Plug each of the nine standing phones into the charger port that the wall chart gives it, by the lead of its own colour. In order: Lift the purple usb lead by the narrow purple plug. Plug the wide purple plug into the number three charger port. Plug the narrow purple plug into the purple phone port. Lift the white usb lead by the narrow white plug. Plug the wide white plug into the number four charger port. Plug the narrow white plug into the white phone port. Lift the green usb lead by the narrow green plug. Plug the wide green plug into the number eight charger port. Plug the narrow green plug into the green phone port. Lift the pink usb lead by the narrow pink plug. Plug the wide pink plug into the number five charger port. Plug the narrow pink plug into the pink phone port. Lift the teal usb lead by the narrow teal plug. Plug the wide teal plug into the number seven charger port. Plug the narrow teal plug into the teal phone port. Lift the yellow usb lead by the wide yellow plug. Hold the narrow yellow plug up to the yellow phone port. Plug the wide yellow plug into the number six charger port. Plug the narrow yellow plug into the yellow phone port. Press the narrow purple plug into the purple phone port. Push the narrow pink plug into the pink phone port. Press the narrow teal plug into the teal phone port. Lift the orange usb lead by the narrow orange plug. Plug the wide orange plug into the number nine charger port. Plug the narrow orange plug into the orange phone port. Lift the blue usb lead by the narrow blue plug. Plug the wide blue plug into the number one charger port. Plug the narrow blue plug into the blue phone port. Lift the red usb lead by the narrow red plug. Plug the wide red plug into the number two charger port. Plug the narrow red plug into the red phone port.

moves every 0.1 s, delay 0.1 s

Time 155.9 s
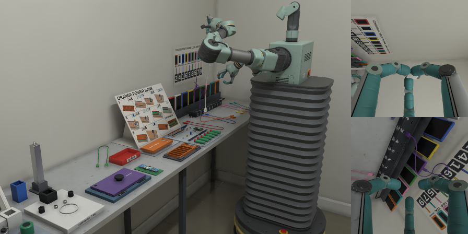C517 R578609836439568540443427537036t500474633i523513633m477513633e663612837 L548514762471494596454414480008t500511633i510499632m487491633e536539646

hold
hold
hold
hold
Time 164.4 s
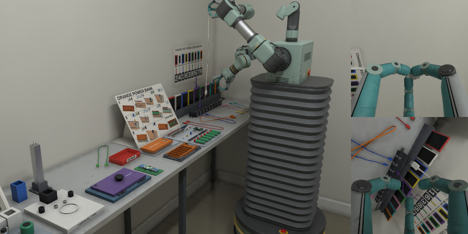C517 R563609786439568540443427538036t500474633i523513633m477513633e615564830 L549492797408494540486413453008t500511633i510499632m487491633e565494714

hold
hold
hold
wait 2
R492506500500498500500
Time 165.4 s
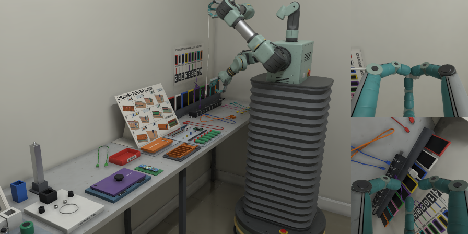C517 R556615787437569536441428535036t500474633i523513633m477513633e619575831 L549492797408494540485413453008t500511633i510499632m487491633e565494714

R477520502498494501500
R484513501499495501500
hold
hold
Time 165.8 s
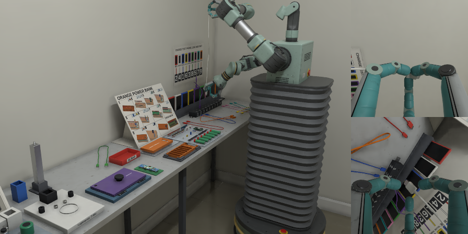C517 R549621788435569531439428533036t500474633i523513633m477513633e621581831 L549492797408494540485413453008t500511633i510499632m487491633e565494714

hold
hold
hold
hold
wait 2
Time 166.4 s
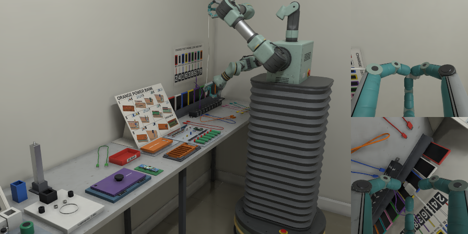C517 R549621788434569530439428533036t500474633i523513633m477513633e621581831 L549492797408494540486413453008t500511633i510499632m487491633e565494714

hold
R499499501503505501500t500502499i498499499m502499499
R498500503505509502500t500506497i493496496m507496496
Rt500506500i496497500m505498500
Rt500504501i497498501m504498501
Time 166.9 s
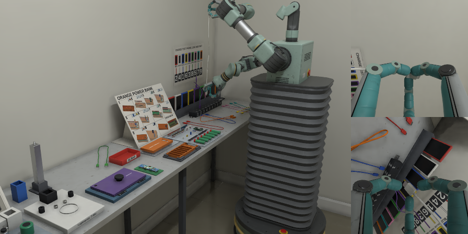C517 R549621789436567538443425534027t500478631i518511631m482510631e619582829 L549492797408494540486413453008t500511633i510499632m487491633e565494714

Ri498499502m502499502
Ri499500500m500499500
Rt500505496i491495494m509495494
Rt500502500i499499500m501500500
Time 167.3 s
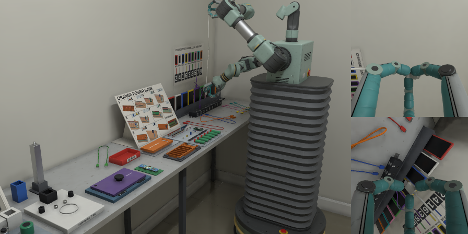C517 R549621789436566538443425534022t500481632i516510631m484509632e619582828 L549492797408494540486413453008t500511633i510499632m487491633e565494714

Rt500504498i494496497m507496497
Rt500507496i489494493m511494493
Rt500499501i501501501m498501501
Ri501503502m498504502
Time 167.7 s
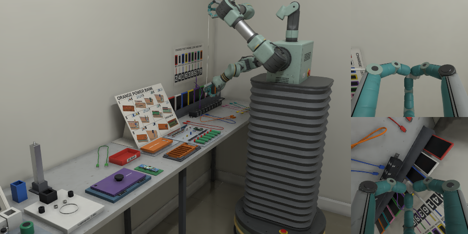C517 R549621789436566538443425534014t500487629i515505631m485505631e619582828 L549492797408494540486413453008t500511633i510499632m487491633e565494714

Ri502505503
Ri501503502
Ri500501500
Rm500499500
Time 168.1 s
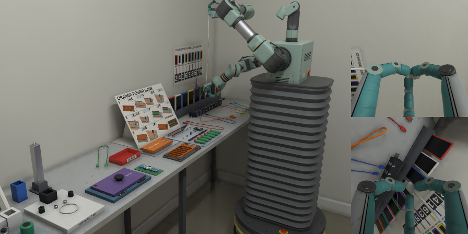C517 R549621789436566538443425534021t500482632i516510633m484510633e619582828 L549492797408494540486413453008t500511633i510499632m487491633e565494714

hold
hold
hold
R498499501
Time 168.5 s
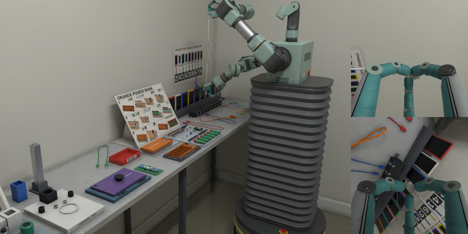C517 R549621789436566538443425534021t500482632i516510633m484509633e619582828 L549492797408494540486413453008t500511633i510499632m487491633e565494714

R496499502500501500500
hold
hold
hold
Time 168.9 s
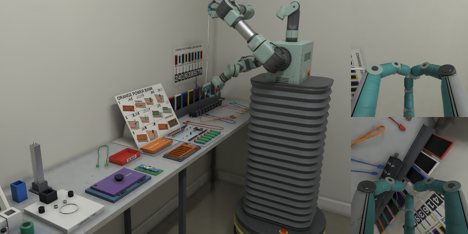C517 R548621790436566539443425535021t500482632i516510633m484509633e619582828 L549492797408494540486413453008t500511633i510499632m487491633e565494714

R501498499t500504500i497497500m504498500
Rt500505500i496497500m505498500
Ri496497500m505498500
Rt500504500i500501499m500500499
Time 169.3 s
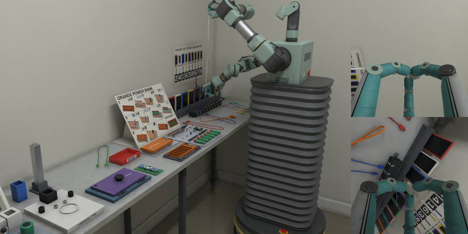C517 R548621790436566539443425535015t500486632i515508633m486508634e619582828 L549492797408494540486413453008t500511633i510499632m487491633e565494714

Rt500504500i500501499
Rt500504500
Rt500504500
Rt500504500
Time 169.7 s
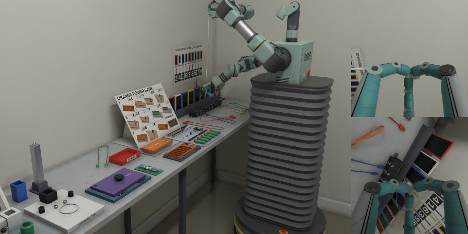C517 R548621790436566539443425535013t500490632i515508633m485508633e619582828 L549492797408494540486413453008t500511633i510499632m487491633e565494714

Rt500504500
Rt500504500
Rt500505496i491495494m509495494
Rt500510490i482490486m518490486
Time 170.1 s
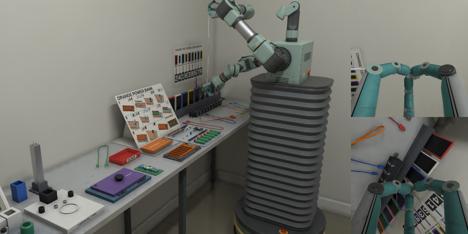C517 R548621790436566539443425535010t500495632i515508632m485508633e619582828 L549492797408494540486413453008t500511633i510499632m487491633e565494714

Rt500514486i477487479m523487479
hold
Rt500512491m523491480
Rt500511492m524491480
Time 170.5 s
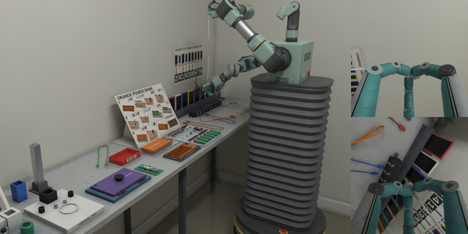C517 R548621790436566539443425535008t500496629i515508632m485505632e619582828 L549492797408494540486413453008t500511633i510499632m487491633e565494714

hold
Ri477486478
hold
Rt500508494i481489484m519492485
Rt500503498i493496496m507497496
Rt500499500i501500500m499500500
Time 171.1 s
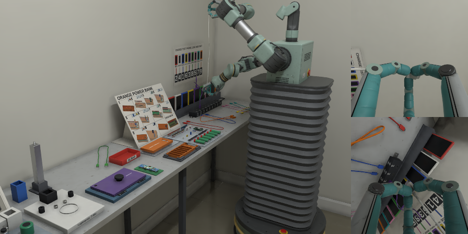C517 R548621790436566539443425535008t500496629i515508633m485505632e619582828 L549492797408494540486413453008t500511633i510499632m487491633e565494714

Rt500498500i502501500m498501500
Rt500496500i503502500m497502500
Rt500495500i504503500m496503500
Rt500483502i510506500m490507500
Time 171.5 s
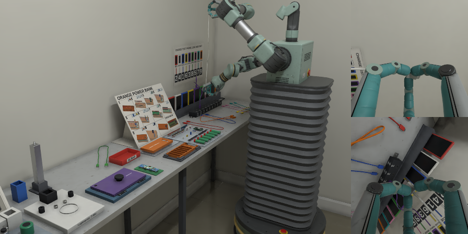C517 R548621790436566539443425535014t500493629i517510633m483507632e619582828 L549492797408494540486413453008t500511633i510499632m487491633e565494714

Rt500482504i508505500m493506501
Ri504502500m497505500
Rt500493501m500502500
Rm501501500
